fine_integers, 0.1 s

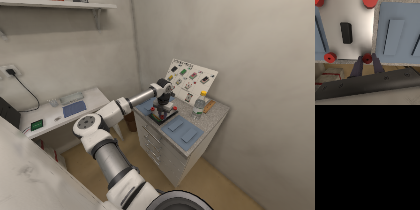R 685 232 62, 0 0 -100, -9 -100 0, 27. Base. Camera 245 40 556, 68 36 -64, 46 -89 0
68450,23208,6155,-31355,1378,-29,2656,0,0,0

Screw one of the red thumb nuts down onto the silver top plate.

68586,23163,6157,-30095,8924,-40,1635,-5,-7,-1
